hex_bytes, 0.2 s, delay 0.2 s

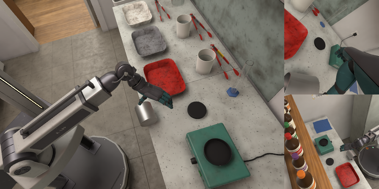R -40 744 385, -2 95 -31, 100 0 -8, 93, tips 15 -26 115, 21 119 109, 4 120 113, -13 121 109, -29 115 87. Camera 903, -12 85 51, 99 14 0

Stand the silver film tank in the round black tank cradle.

8D476482583872C65A000800800800800800800800800800800800800800800800
